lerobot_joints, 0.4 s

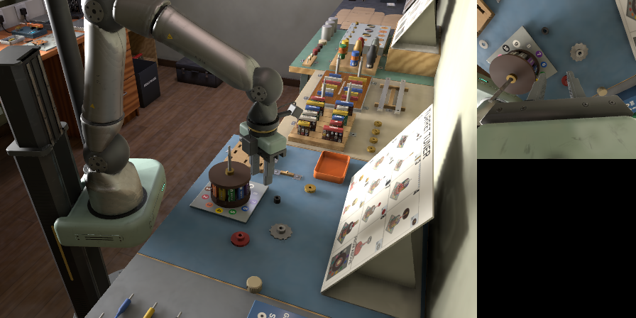R joints 6 7 -9 111 2 63 -54, 444 -104 138, 0 1 -100, 62 -78 -1, 38. Torso joints 370. Base. Camera 433 -862 703, -5 82 -57, 100 5 -1
{"j1.pos": 6.2, "j2.pos": 6.6, "j3.pos": -9.1, "j4.pos": 110.9, "j5.pos": 1.6, "j6.pos": 62.7, "j7.pos": -54.4, "grip.pos": 34, "t1.pos": 370.5, "forward.pos": 0.0, "left.pos": 0.0, "turn_left.pos": 0.0}

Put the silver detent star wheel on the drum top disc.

{"j1.pos": 10.0, "j2.pos": 19.2, "j3.pos": -9.9, "j4.pos": 107.4, "j5.pos": 4.4, "j6.pos": 53.5, "j7.pos": -60.3, "grip.pos": 34, "t1.pos": 370.5, "forward.pos": 0.1, "left.pos": 0.0, "turn_left.pos": 0.0}
